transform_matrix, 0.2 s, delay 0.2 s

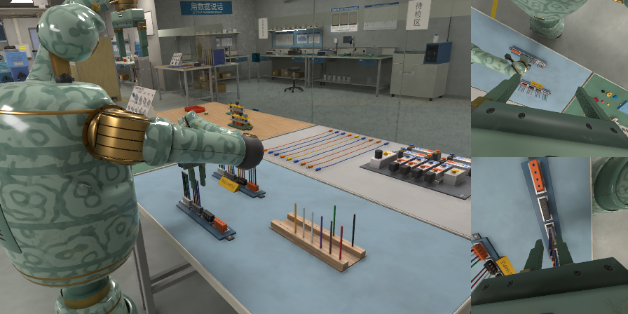R 417 -41 930, 1 0 -100, -97 24 -1, 26. L 333 103 1369, 0 0 -100, 0 100 0, 110. Base. Camera -286 -863 1405, 70 63 -34, 66 -75 -6
right matrix: -0.236 -0.972 0.006 0.417 -0.972 0.236 -0.003 -0.041 0.002 -0.006 -1.000 0.930; gripper: 0.026
left matrix: -1.000 -0.001 0.003 0.333 -0.001 1.000 -0.003 0.103 -0.003 -0.003 -1.000 1.369; gripper: 0.110
base: 0.000 0.000 0.000

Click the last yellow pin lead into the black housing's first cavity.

right matrix: -0.236 -0.972 0.006 0.421 -0.972 0.236 -0.003 -0.057 0.002 -0.006 -1.000 0.972
left matrix: -1.000 -0.001 0.003 0.333 -0.001 1.000 -0.003 0.103 -0.002 -0.003 -1.000 1.369
